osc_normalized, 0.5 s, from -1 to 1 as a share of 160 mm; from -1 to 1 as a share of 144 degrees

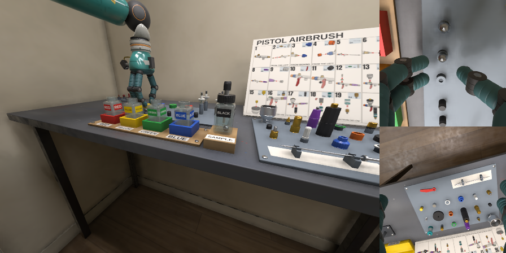R 352 -119 259, 0 0 -100, 0 100 0, 126, tips 0 -75 146, 12 74 147, -12 74 147. L 451 426 53, -1 -1 -100, 98 22 -1, 32, tips 0 25 146, 12 -24 147, -12 -24 147. Base. Head 34 20. Camera 169 53 121, 77 53 -35, 56 -83 0

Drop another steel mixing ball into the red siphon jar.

[0.000, 0.000, 0.000, 0.000, 0.000, 0.000, -1.00, 0.000, 0.000, 0.000, 0.000, 0.000, 0.000, 0.000, 0.000, 0.000, 0.005, 0.005, -0.059, 0.000, 0.000, 0.000, 0.61, 0.000, -0.032, 0.000, 0.000, 0.037, 0.000, 0.000, 0.036, -0.001, 0.000, 0.000, 0.000, 0.000, 0.000]
